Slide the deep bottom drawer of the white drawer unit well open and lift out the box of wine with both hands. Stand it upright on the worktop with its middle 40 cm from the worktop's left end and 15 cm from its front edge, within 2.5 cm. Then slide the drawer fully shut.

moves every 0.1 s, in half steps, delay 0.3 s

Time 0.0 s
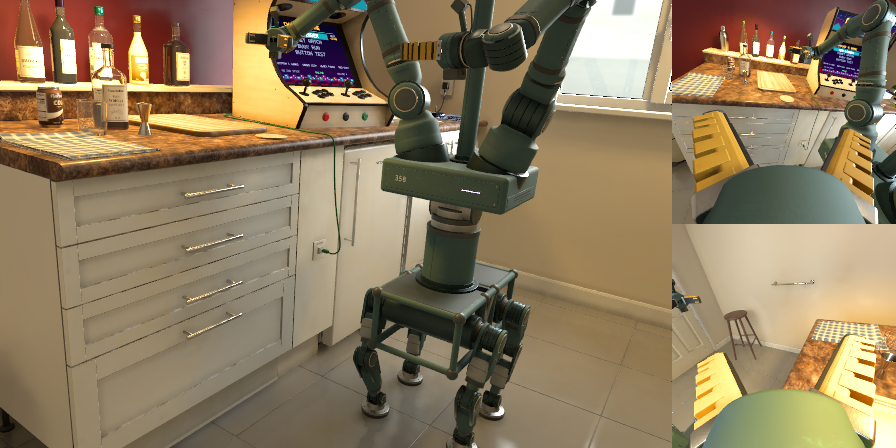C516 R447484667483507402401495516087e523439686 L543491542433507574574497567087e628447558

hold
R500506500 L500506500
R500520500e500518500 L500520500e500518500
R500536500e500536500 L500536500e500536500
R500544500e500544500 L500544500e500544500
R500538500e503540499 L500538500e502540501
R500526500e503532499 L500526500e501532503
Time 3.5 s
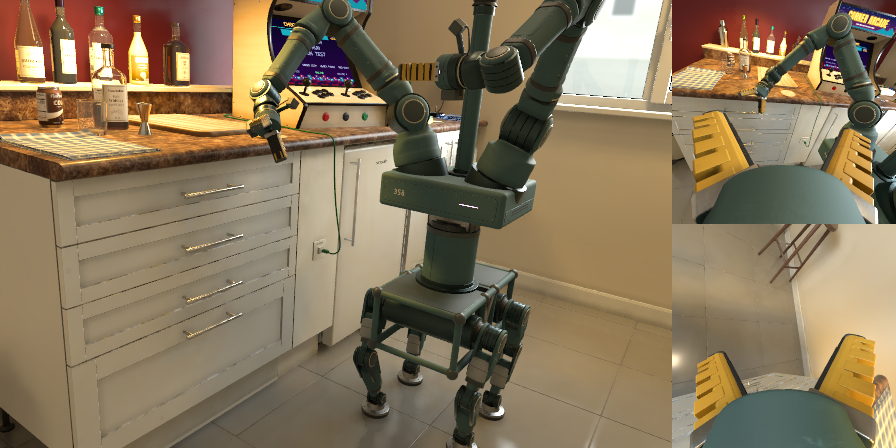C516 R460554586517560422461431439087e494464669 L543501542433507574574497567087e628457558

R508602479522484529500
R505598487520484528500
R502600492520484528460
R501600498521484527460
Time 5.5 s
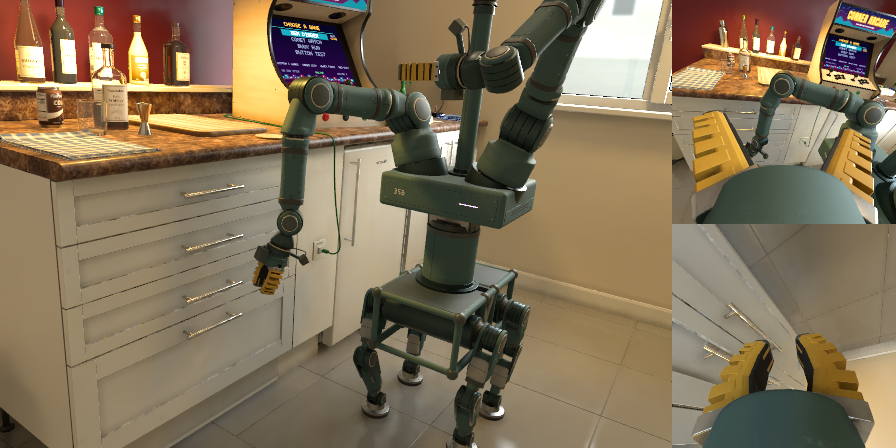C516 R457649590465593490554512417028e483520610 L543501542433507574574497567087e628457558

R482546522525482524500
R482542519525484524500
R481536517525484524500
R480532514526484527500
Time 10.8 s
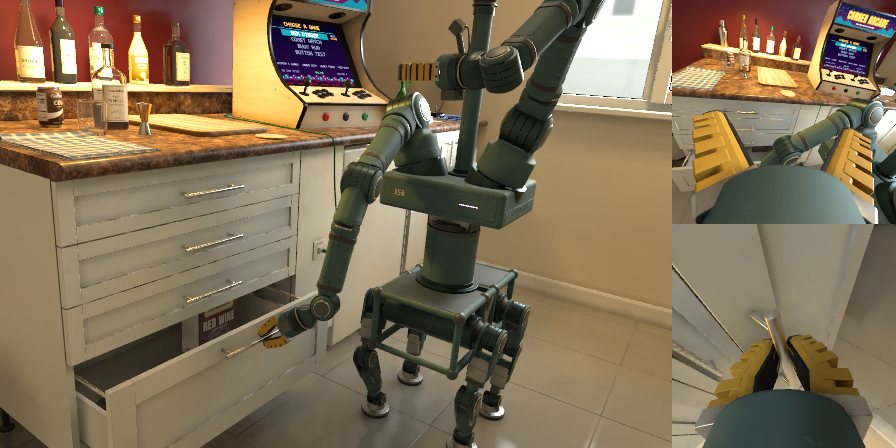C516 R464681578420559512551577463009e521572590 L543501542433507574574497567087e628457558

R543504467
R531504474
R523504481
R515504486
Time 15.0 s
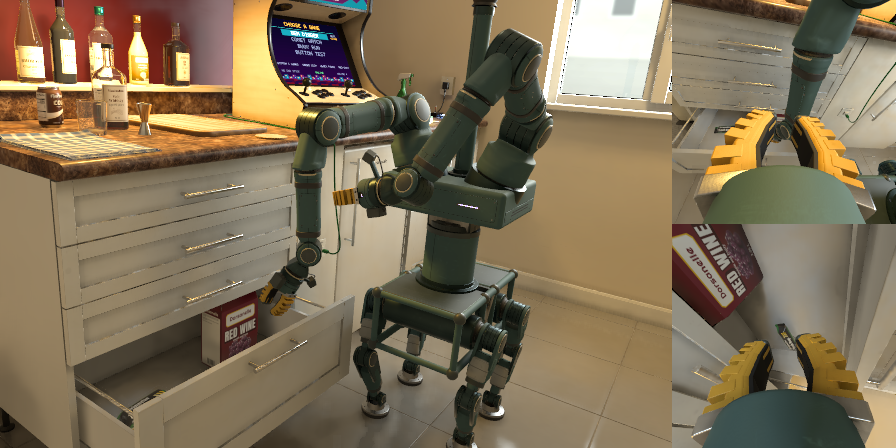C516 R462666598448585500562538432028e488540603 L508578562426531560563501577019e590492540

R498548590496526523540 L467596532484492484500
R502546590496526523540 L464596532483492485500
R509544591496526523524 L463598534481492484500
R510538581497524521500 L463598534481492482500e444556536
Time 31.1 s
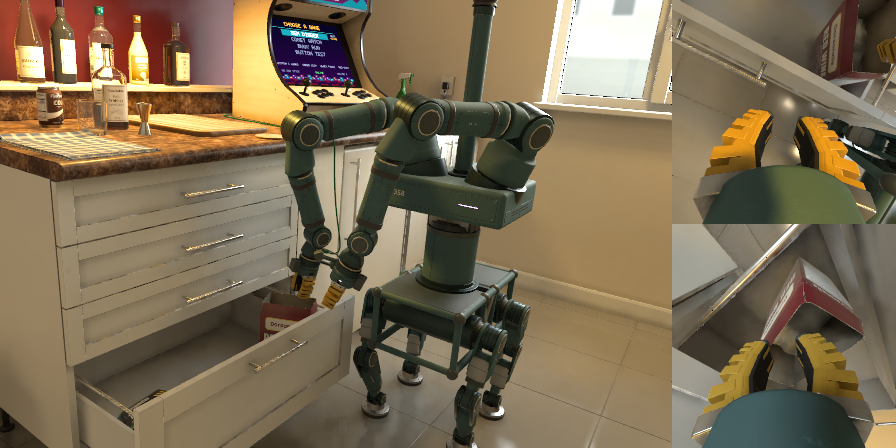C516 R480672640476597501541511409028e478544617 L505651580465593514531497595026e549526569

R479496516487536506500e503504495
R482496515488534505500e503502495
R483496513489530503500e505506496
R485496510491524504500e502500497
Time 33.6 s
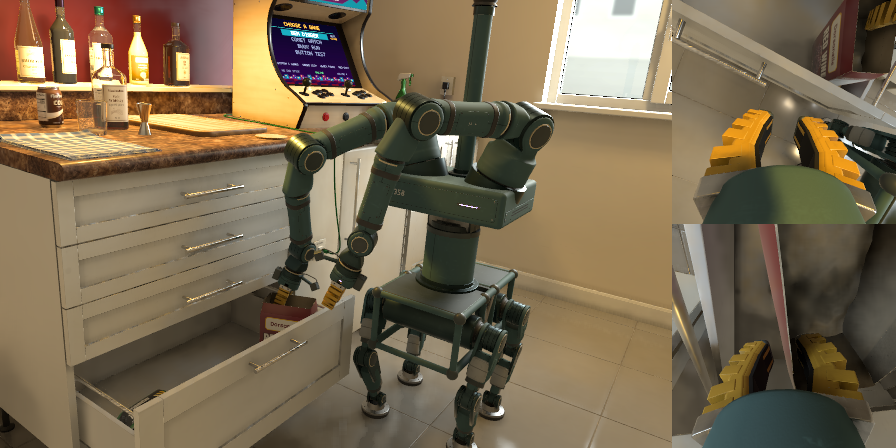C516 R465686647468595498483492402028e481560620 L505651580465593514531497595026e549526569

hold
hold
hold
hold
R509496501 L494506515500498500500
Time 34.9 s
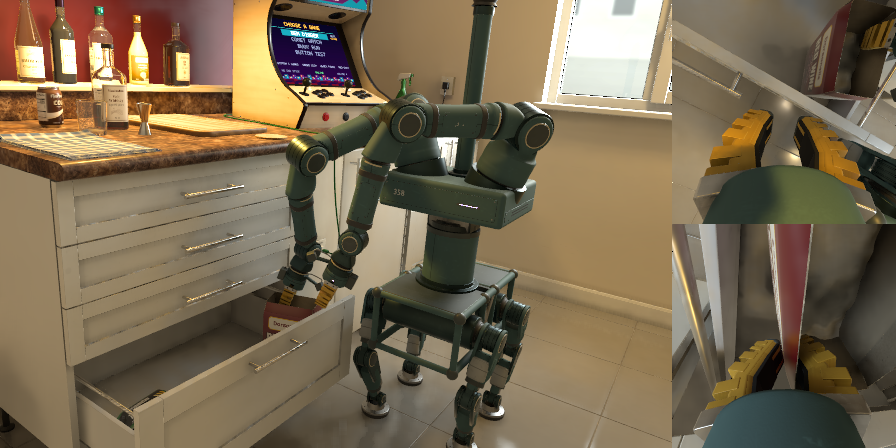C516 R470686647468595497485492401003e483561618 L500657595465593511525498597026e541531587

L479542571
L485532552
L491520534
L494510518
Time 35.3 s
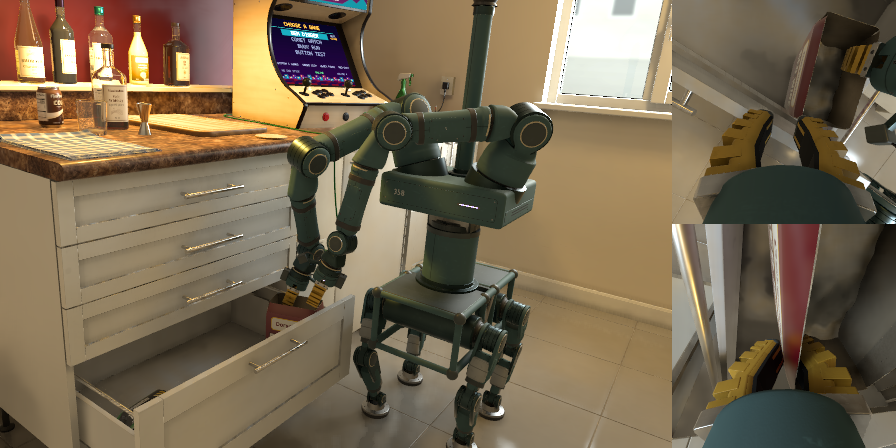C516 R472686646468595497486492401003e484561617 L493666612466594509520498598026e538540608

hold
hold
hold
hold
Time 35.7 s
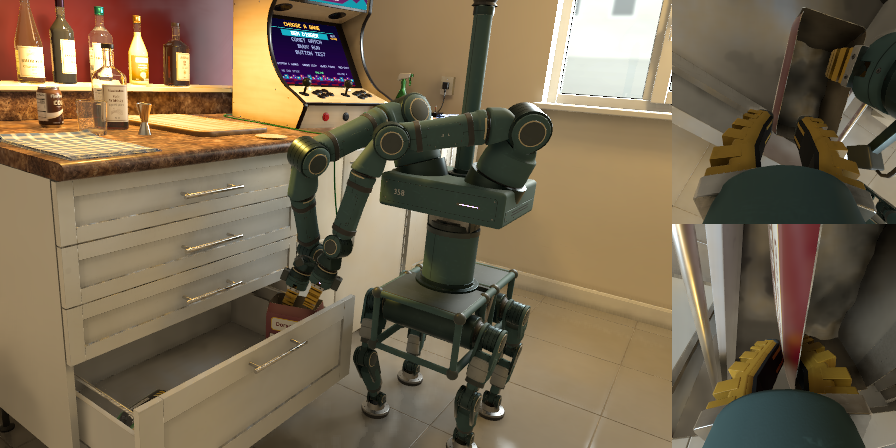C516 R472686646468595497486492401003e484561617 L491671620465593509519498598026e539547614

L488512497498506499500
L480526495497510498500
L482536494497508498500
L489538496
L495536497
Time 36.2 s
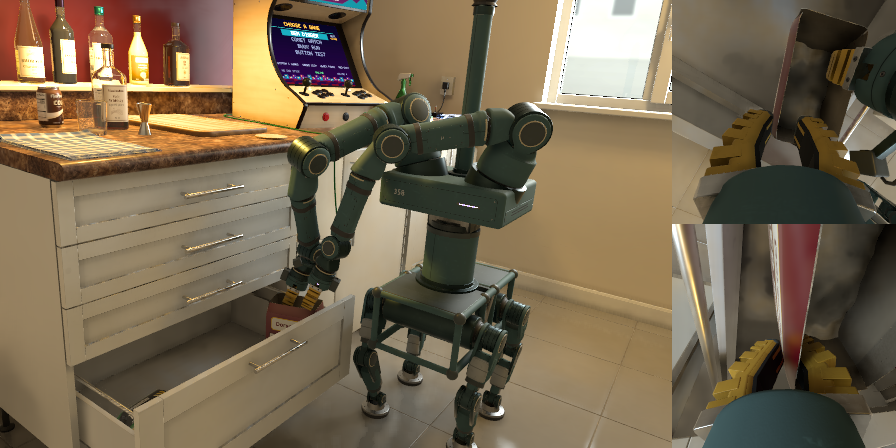C516 R472686646468595497486492401003e484561617 L489673620466594509522499598026e539548613

L499528497
hold
L500504500
hold
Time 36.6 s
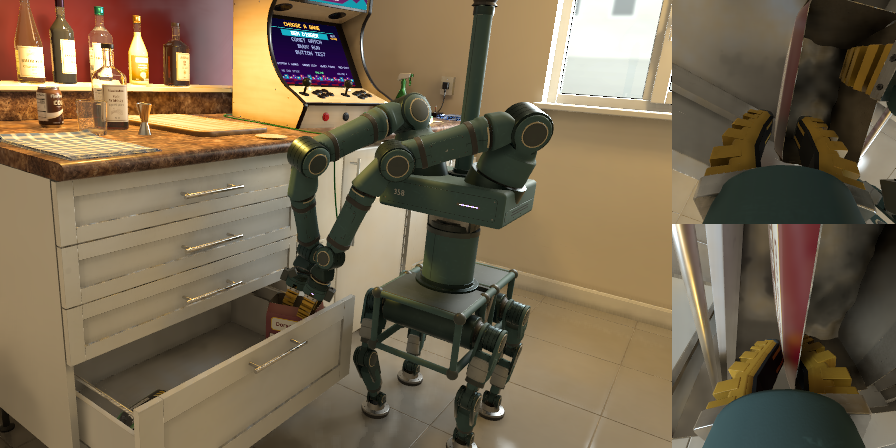C516 R472686646468595497486492401003e484561617 L487680619467594509525500597026e542559607

L502500501500500500474
hold
hold
hold
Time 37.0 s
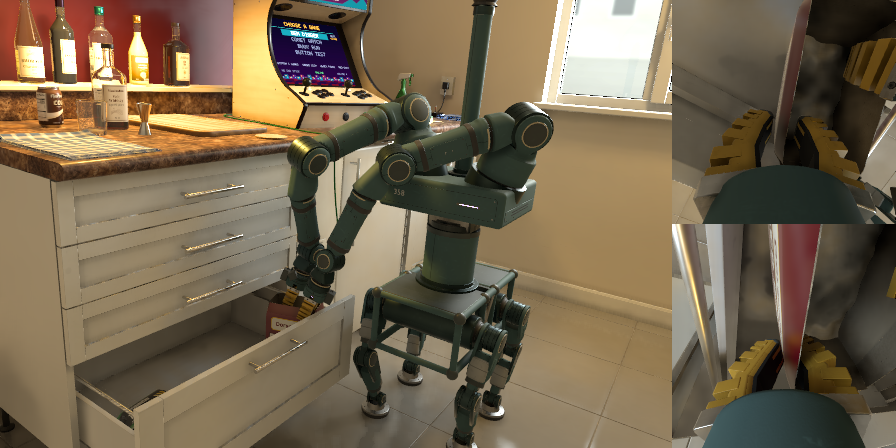C516 R472686646468595497486492401003e484561617 L487682619467594509525500597026e543561607

L500500500
hold
hold
hold
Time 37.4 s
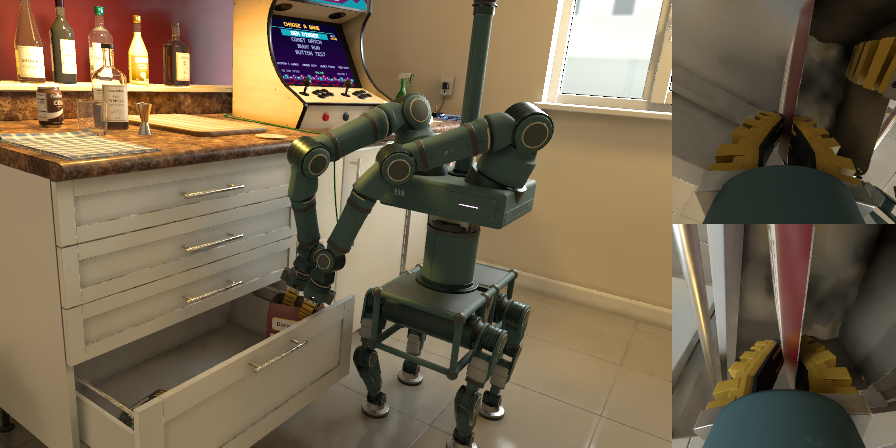C516 R472686646468595497486492401003e484561617 L487681618467594508525500597002e543561607

R502488497 L497490505
R502476497 L497480505
R501460498 L494464506
R499450497 L491448504
R499438497 L491442504
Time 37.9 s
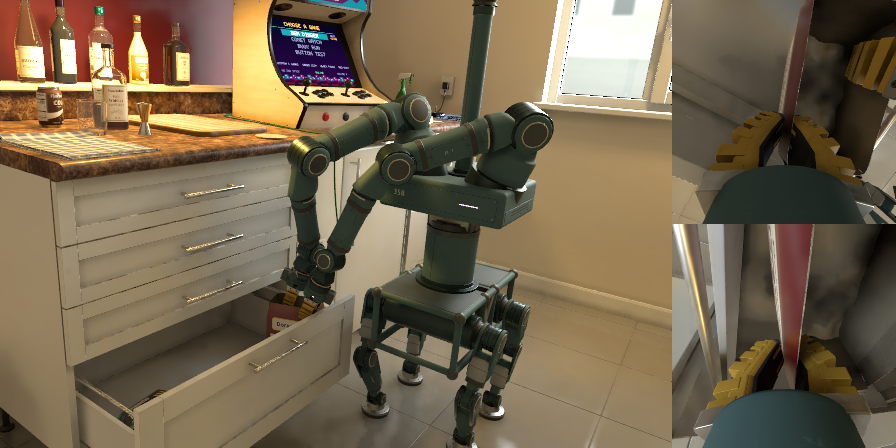C516 R472686646468595497486492401003e484561617 L488681619467594508525500597001e543561607

R499442497e495456488 L491448504
R502460497 L493464503
L493480503
hold
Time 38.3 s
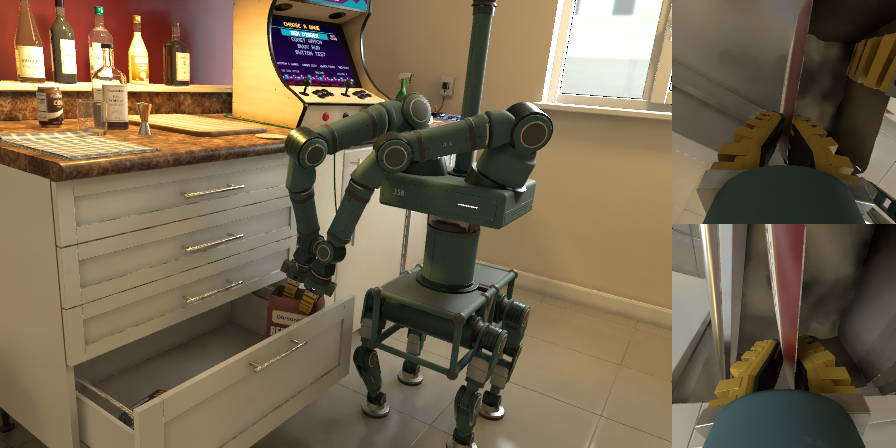C516 R472678647468595497486492401003e481553616 L487674619468594508524500597001e540552608

R500490496
L493488503
R502484497 L493484503
R502474497e497476501 L493474503e499478502
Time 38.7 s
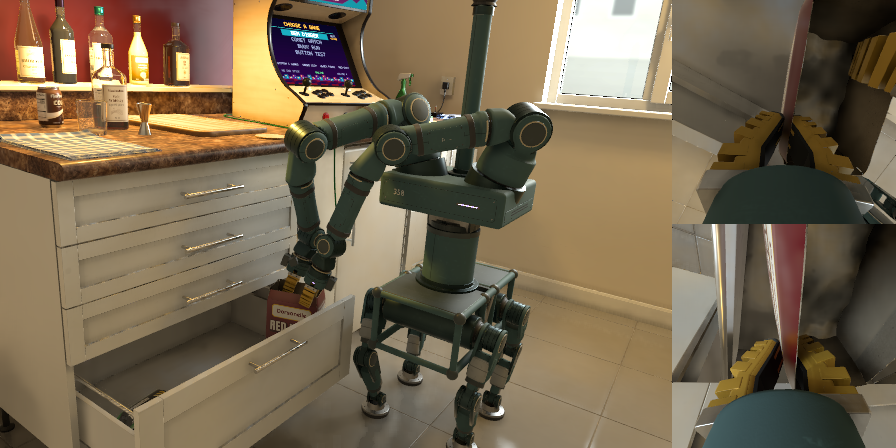C516 R472674647468595497486492401003e482550614 L487671619468594508524500597001e539548609

R500462496e497464501 L493462503e499466502
R500452496e498454499 L492452502e499456502
R503448495e499450497 L495446501e498448503
R503440495e498442499 L493438503e496440502
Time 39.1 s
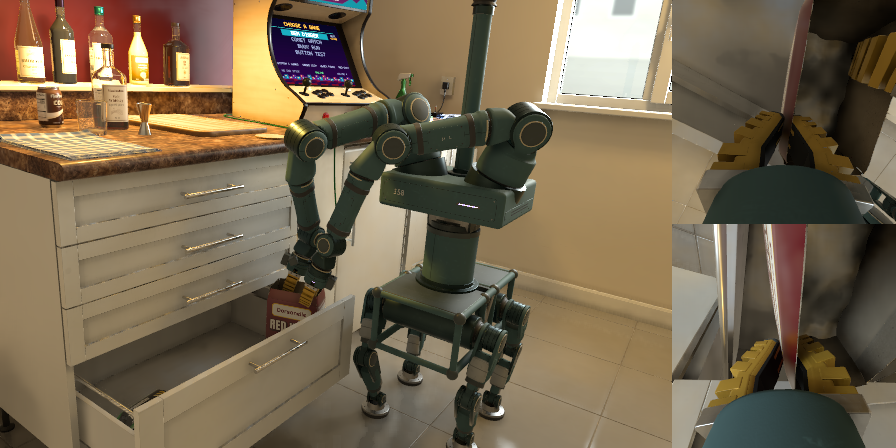C516 R472673647468595497486492401003e481549614 L487669619468594508524500597001e539547609

R502442497e498444499 L493440503e499444502
R502446497e499448497 L493446503e499450502
R502448497e499450497 L493448503e499450502
R502450497e499452497 L493448503e499452502
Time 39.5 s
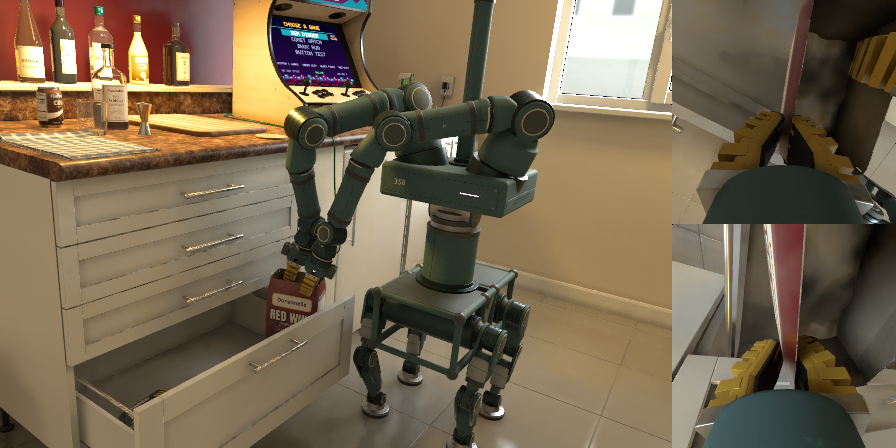C516 R472663647468595497486492401003e481540615 L487660619468594508524500597001e539537609

R503454495e501456498 L493452503e499456502
R501452494e499452497 L493450503e499454502
R503450495e499452497 L493450503e499454502
R502450497e499452497 L493450503e499454502
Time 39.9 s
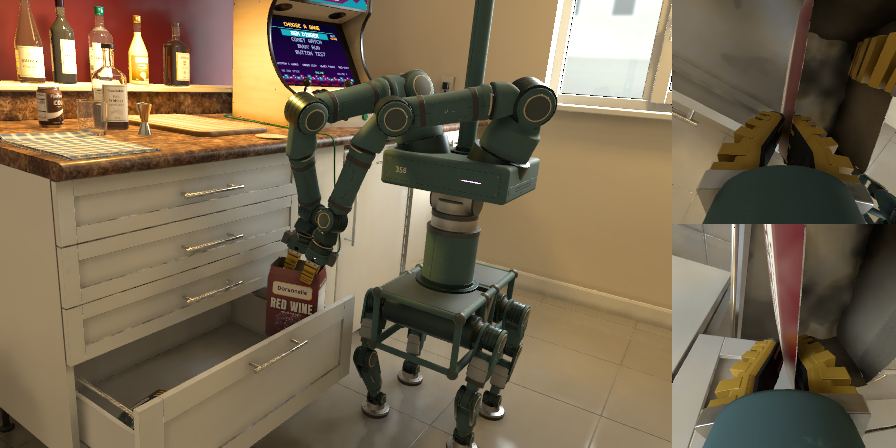C516 R472654647468595497486492401003e481530615 L487651619468594508524500597001e539528609

R502452497e499454497 L493452503e499456502
R502456497e501458498 L493456503e499460502
R503454495e501456498 L493454503e499458502
R503450495e499452497 L493450503e499454502
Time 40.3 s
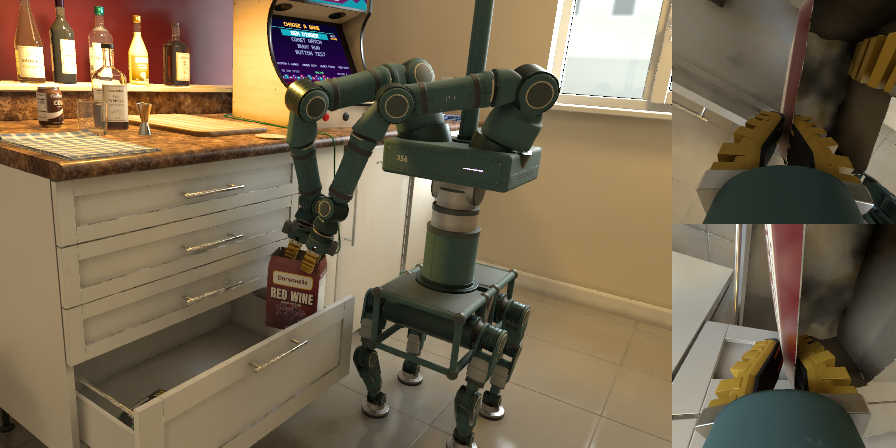C516 R472646647468595497486492401003e481522614 L487642619468594508524500597001e539520609

R502452497e498454499 L493450503e499454502
R502452497e501454498 L493452503e499456502
R502448497e499450497 L493448503e499452502
R503450495e499452497 L495450501e499454502
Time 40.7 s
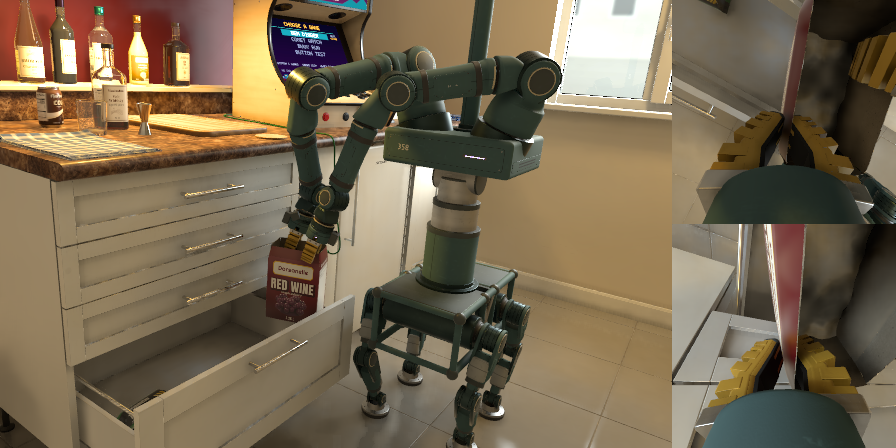C516 R472638647468595497486492401003e481514615 L487635619468594508524500597001e539512609

R503454495e498454499 L495452501e499456502
R502454497e499456497 L493452503e499456502
R502454497e501456498 L493452503e499456502
R502462497e503464499 L493462503e502468501
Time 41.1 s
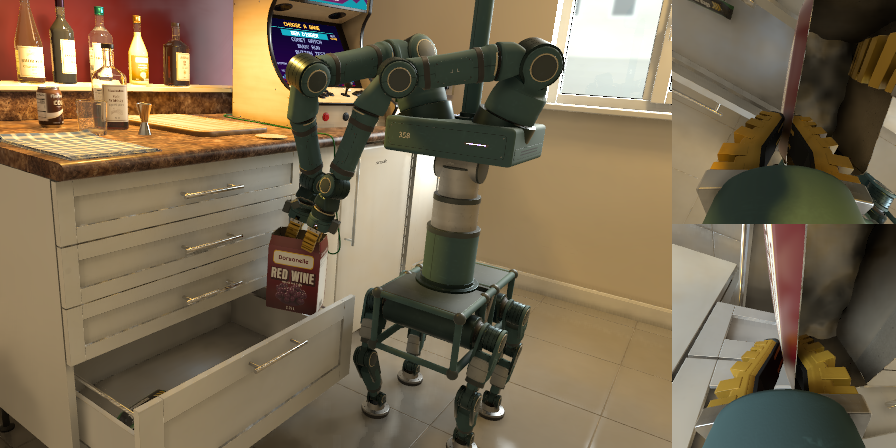C516 R472629647468595497486492401003e481506614 L487626619468594508524500597001e539504609

R503474495 L493474503e502480501
hold
hold
hold
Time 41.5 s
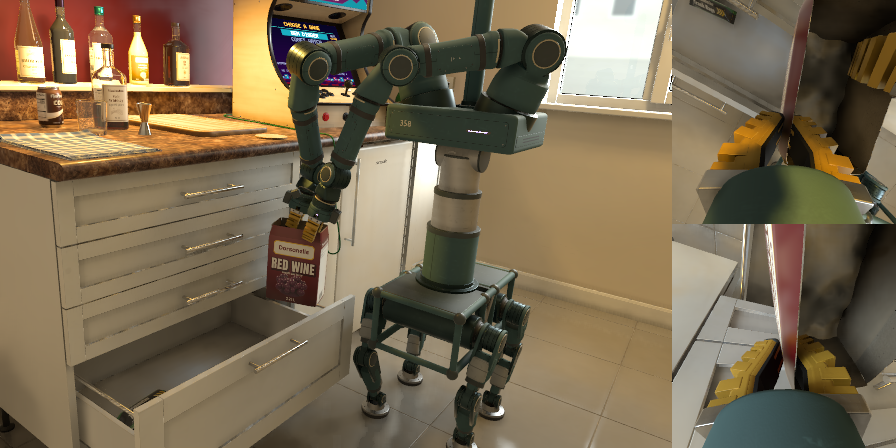C516 R471622647468595497486492401003e481498615 L487619619468594508524500597001e539496609

hold
hold
R500476481498496499500 L493474489501500503500
R496462463498494499500 L491460472501498503500
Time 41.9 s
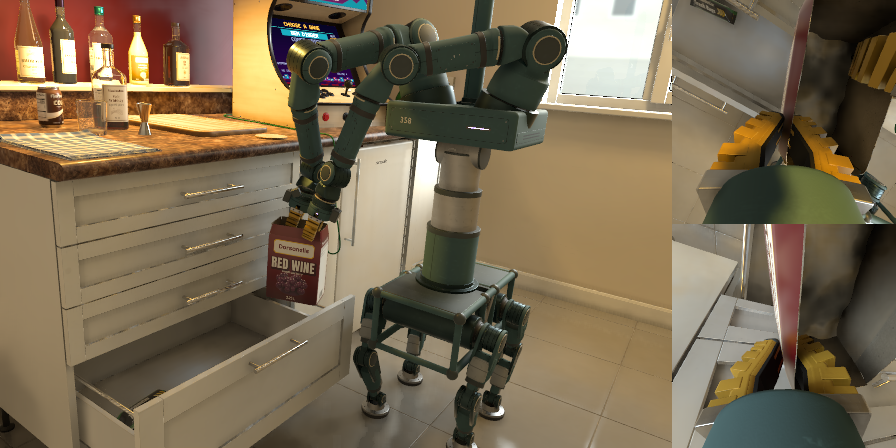C516 R472622647468595497486492401003e481498615 L487619619468594508524500597001e539496609

R492444444499492502500 L490442454501496503500
R490434434499490502500 L492426444500494504500
R488422426497490501500 L489414436500492504500
R489416424497490501500 L490412434500492504500
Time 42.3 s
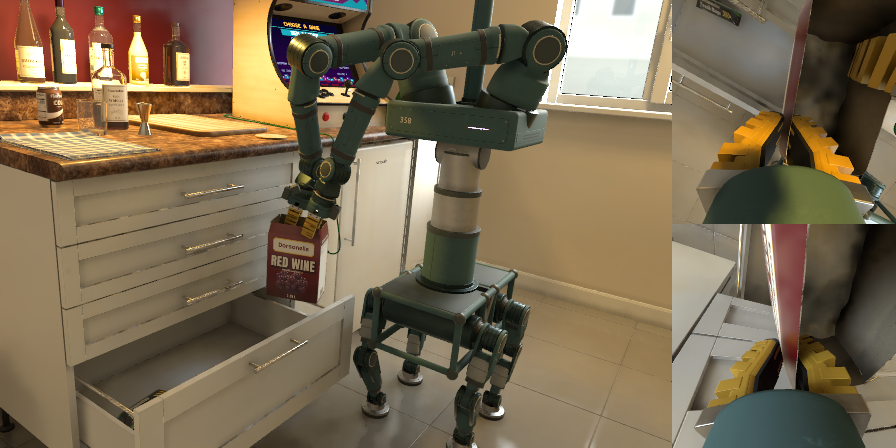C516 R471618643469595496488492401003e482494613 L487615615467594508523500597001e539493607

R489410421500490500500 L490410431501492503500
R488408426500490500500e535402472 L489408436501492503500
R490406431497490501500 L487406439501494505500
R490404434497490501500 L488404442501494505500
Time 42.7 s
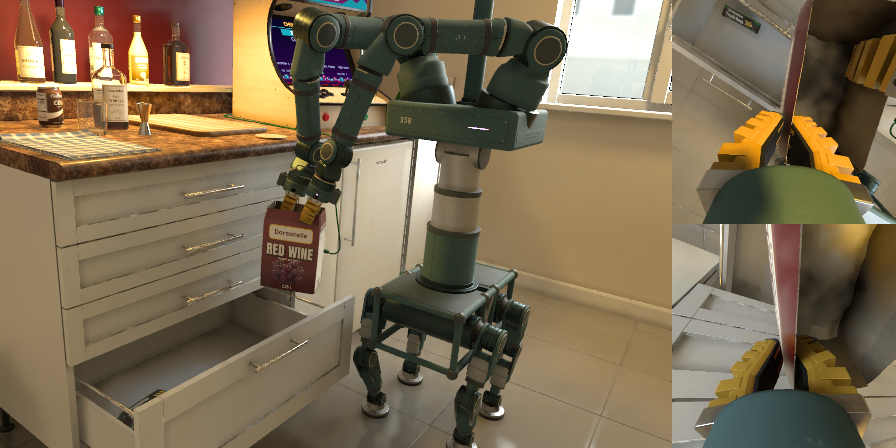C516 R468603628469595494494492401003e485479606 L486599601466594505517501599001e539479600

R489400433498490499500 L488398442500492504500
R491402437500490500500 L489398447500492504500
R490400443499492502500 L487398451500494504500e537442441
R489396444497492501500 L486394452501494505500e541444443
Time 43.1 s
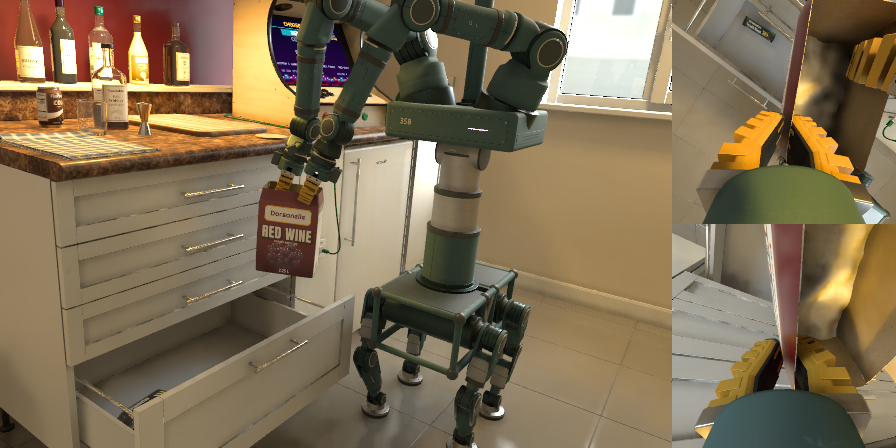C516 R465585614470595493499492400003e492459602 L484582588464593504511500599001e543465584

R488396449497492501500 L486392457501494505500e544446449
R486396452499490502500 L486392461500494504500e543450458
R485394454500490500500 L484390465500494504500e545452464
R485390459498492499500 L483388466500494507500
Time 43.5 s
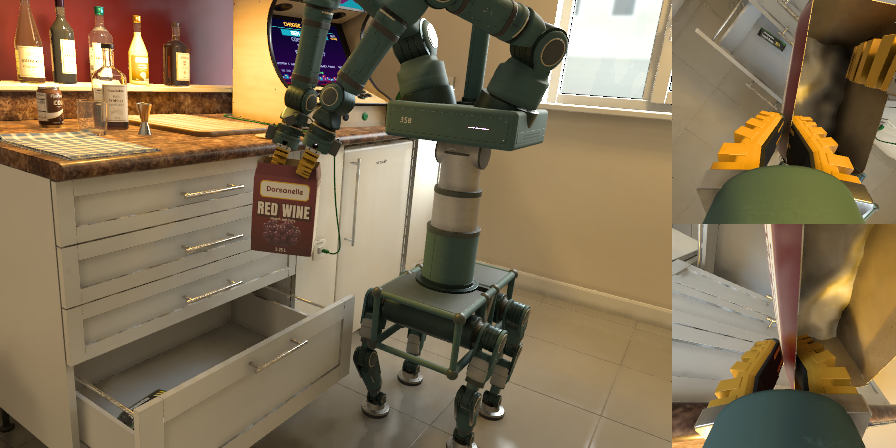C516 R462566602471595491504492400003e498440605 L482562577463593502506500600001e552452571

R483388462497492501500 L482386471500494507500
R483388466497492501500 L481386477499494506500
R480388472497492501500 L479386481499494506500
R477386477499492502500 L474384485500494507500
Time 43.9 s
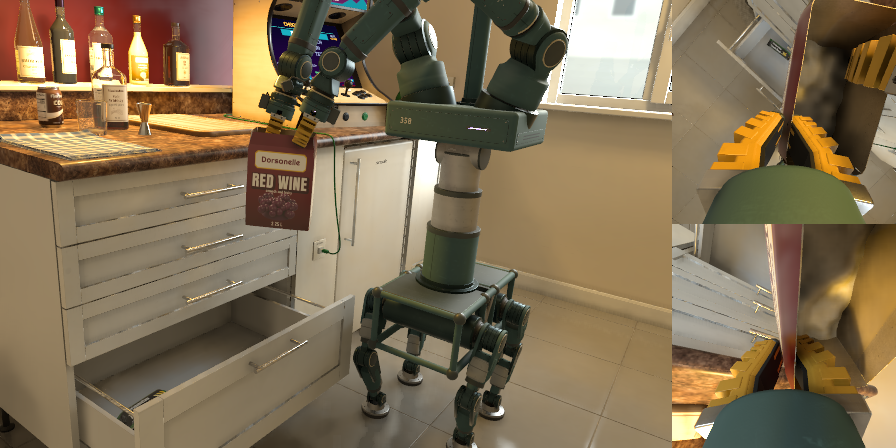C516 R459546593472595490509492401003e504424613 L480542569461592500501501600001e561442563

R474386485500492500500 L472384493501494505500
R471384490 L469382498499494506500
R468388499497494501500 L465386507499496506500
R463390508497492501500 L460388516500496507500e499474525
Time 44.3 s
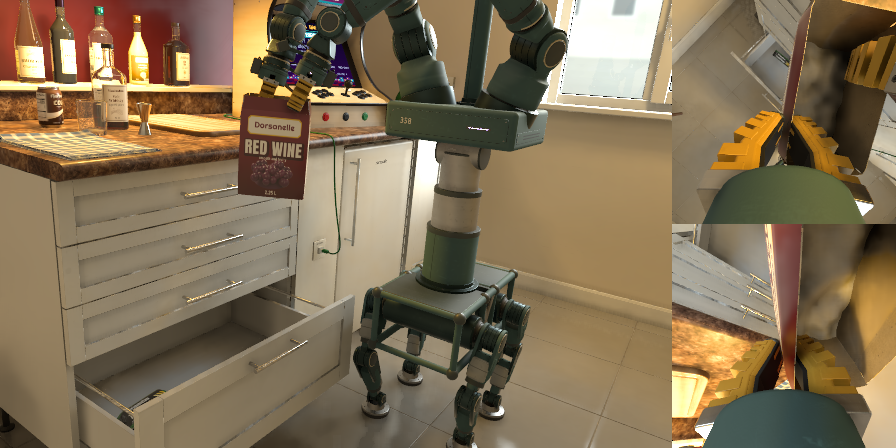C516 R454524588472595489513492401003e508412624 L476521565459591498496501600001e568434561

R457396518 L454394526499496509500
R450402529498494499500 L448400537499494509500
R442412542498494499500 L440410550499494509500
R438424554 L435422562
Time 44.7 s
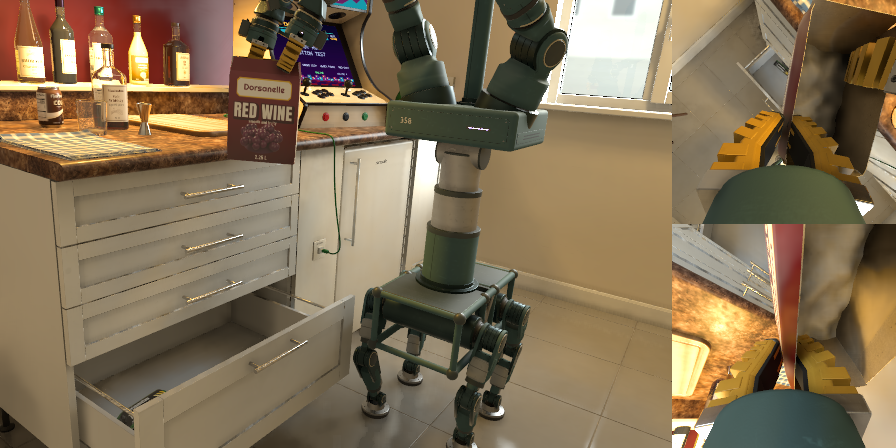C516 R446503589473596488516492402003e510405636 L469500567457590496493501600001e570429564

R433442565497496501500 L431442573498498508500
R433460570497496501500 L428460578498496511500
R432478576 L428478583
R436492576498496499500 L430492582499498509500
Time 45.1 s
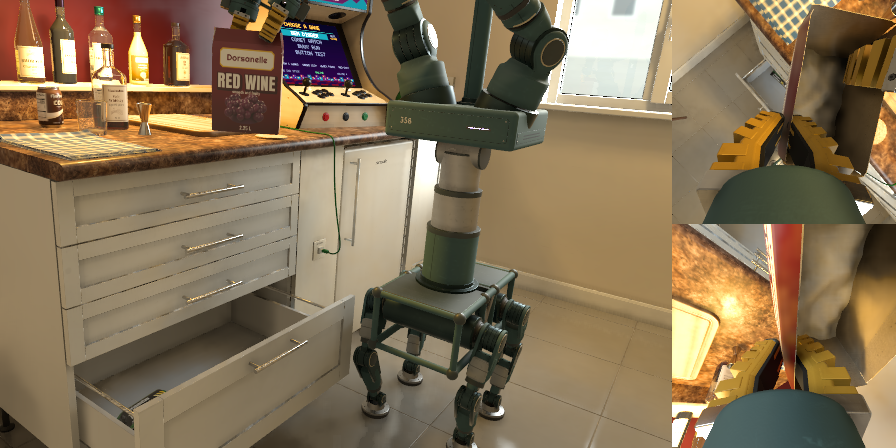C516 R433489599474596488518492402003e508403646 L456485577454589494490501599001e564429573

R439508575 L433508581499498509500
R443520573 L438518577498498511500
R452530562 L446528568
R466532545 L459532550
